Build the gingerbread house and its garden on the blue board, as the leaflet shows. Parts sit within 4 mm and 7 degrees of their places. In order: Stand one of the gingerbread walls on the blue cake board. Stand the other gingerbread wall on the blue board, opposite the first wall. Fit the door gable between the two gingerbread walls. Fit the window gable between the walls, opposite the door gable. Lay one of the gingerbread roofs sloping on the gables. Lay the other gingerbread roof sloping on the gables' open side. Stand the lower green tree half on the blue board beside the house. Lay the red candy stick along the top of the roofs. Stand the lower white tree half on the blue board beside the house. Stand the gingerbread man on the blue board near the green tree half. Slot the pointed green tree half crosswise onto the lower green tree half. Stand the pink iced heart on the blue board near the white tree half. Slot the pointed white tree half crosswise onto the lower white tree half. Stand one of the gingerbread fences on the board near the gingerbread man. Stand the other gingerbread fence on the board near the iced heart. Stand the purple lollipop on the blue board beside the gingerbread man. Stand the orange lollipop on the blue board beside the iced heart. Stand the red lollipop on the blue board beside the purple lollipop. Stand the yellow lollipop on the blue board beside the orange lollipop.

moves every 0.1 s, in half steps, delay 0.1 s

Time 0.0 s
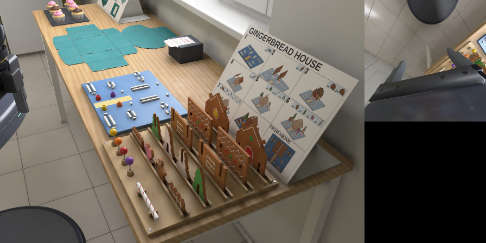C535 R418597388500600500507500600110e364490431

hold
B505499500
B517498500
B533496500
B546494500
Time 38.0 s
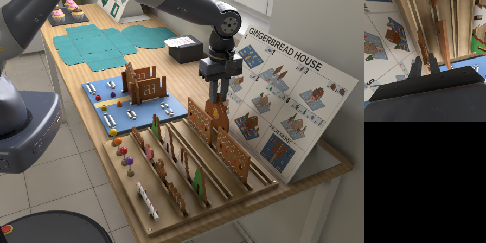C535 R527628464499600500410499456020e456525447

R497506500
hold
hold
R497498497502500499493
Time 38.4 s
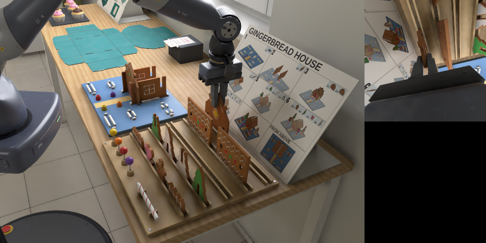C535 R527630464499600500410499456014e457526447

hold
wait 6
R497498500
hold
hold
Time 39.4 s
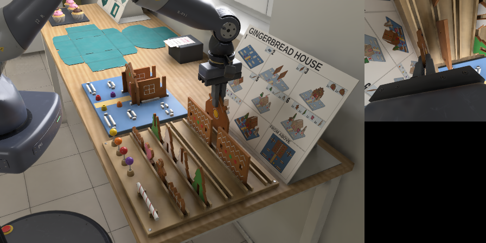C535 R527630464500600501410500456007e457526447

hold
R496488498
R496476498
R499454498
R499438498
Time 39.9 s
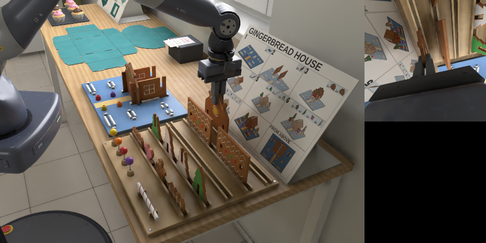C535 R527627464500600501410500456007e456525447

R496432501
R492434507
R479440521
R465444539
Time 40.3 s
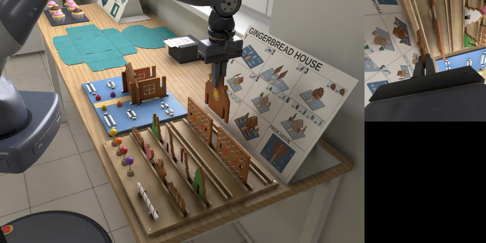C535 R526613465500600501410500456007e451519446

R449448557
R437454571
R432458577
R433464579
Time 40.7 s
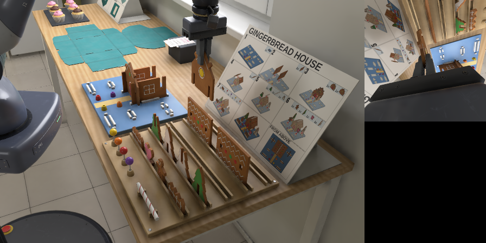C535 R515602479500600500410500456007e442512450

R433470579
R432478577
R431486579
R432494577
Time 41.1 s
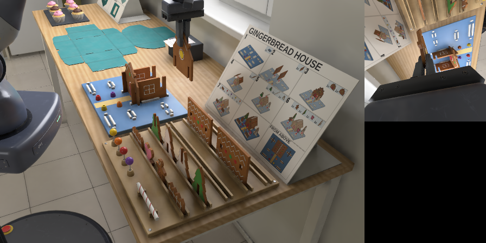C535 R500597496500600500410500456007e432506456

R434500576
R434502576
R440506571
R448510559
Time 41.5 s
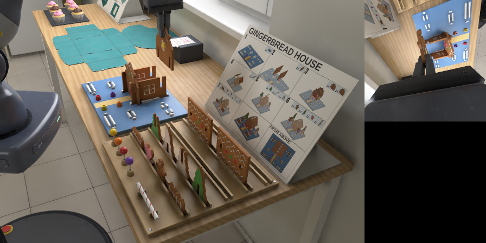C535 R486597513500600500410500456007e426505463

R463510540
R477508522
R489504509
hold
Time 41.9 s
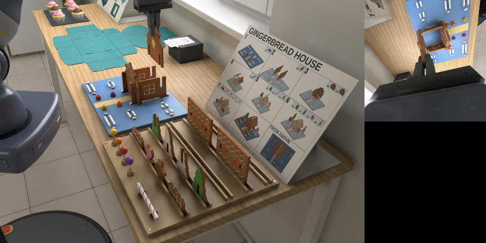C535 R479599521500600500410500456007e423506467

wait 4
R500498497
hold
hold
hold
R499512498
R499526498498500501500
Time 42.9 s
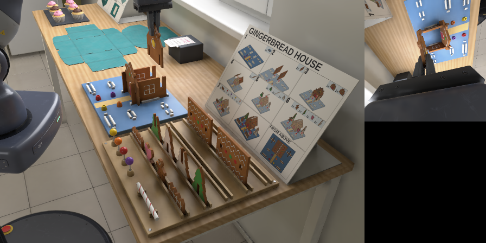C535 R479599521500600500410500456007e423506467

R499534498
R499536498
R499536498
R499538498
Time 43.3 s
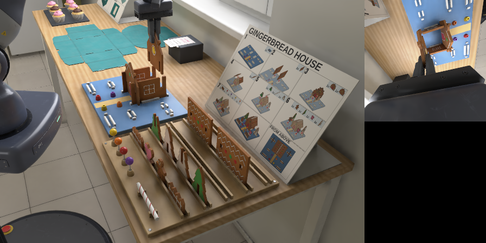C535 R479606522499600500410499456007e425508469

R499538498
R499536498
R500532497
R500530497
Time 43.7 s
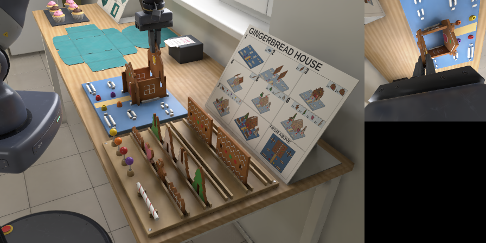C535 R479615522499600499410499456007e428511472

R497528497
R499526498
R499528498
R499532498
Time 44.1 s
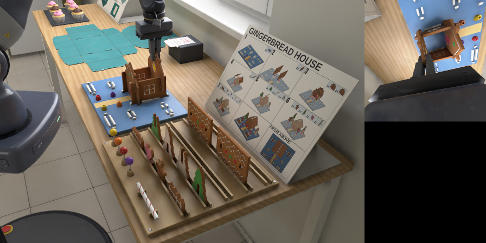C535 R479622521499600499410499456007e430513474

R499528498
R499520498
R499514498
R499510498500500500507
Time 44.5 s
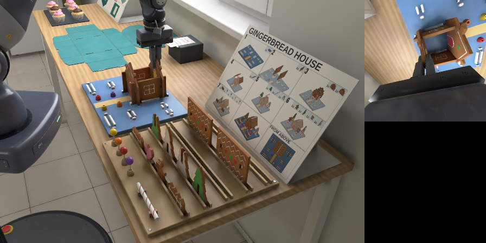C535 R479628521499600500410499456007e432516476

hold
hold
hold
hold
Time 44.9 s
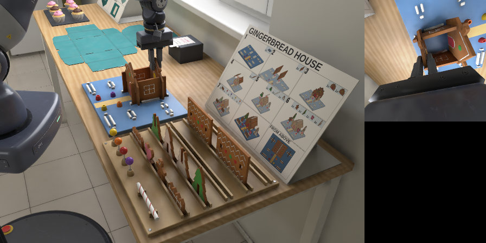C535 R479629521499600499410499456014e432516476

hold
R499484498
R499466498
R499440498
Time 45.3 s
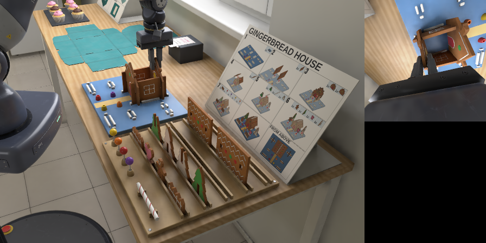C535 R479628521499600499410499456014e432516476

R499420496
R504426486
R513446473500500500508
R526470448
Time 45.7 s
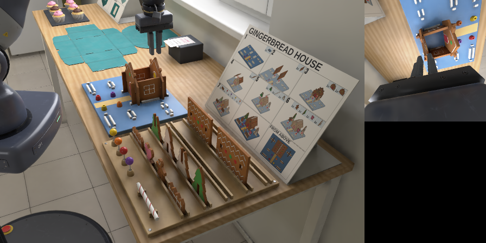C535 R479614521499600500410499456014e427510471

R539488426
R547504411
R549512404
R549516404
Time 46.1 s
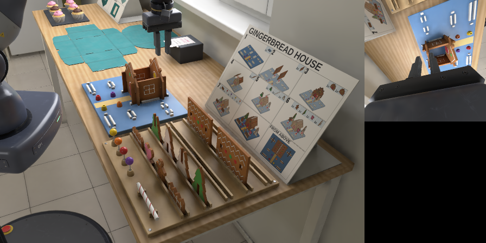C535 R488611506499600500410499456022e429507463

R552518402
R551520403
R549520401
R551518403
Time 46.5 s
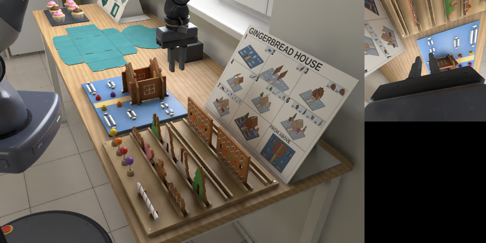C535 R499615485499600500410499455022e436508455

R549518404
R546522413
R538526425
R526526448
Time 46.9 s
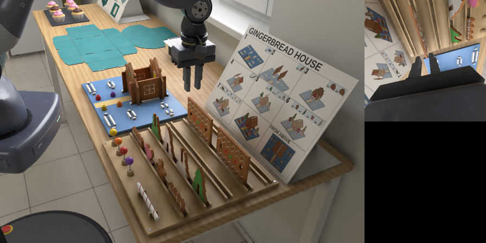C535 R510619465499600500410499455022e443512447

R515520468
R505512485
R502502496500500497500
hold
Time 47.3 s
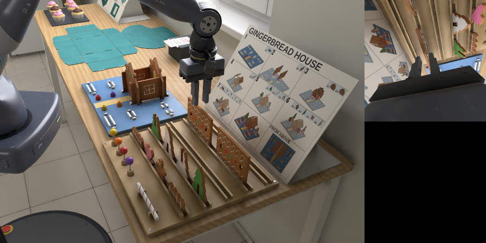C535 R514624457499600500410499455022e448515444

hold
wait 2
R497498500
R494498500
hold
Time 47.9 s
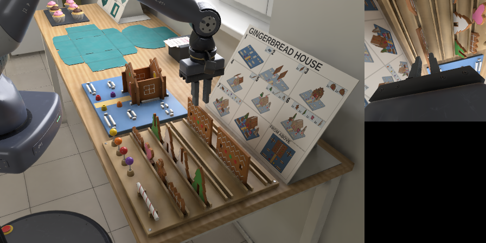C535 R514624457500600500410500455022e447515444

hold
hold
R499514498
R499530498
R499542498
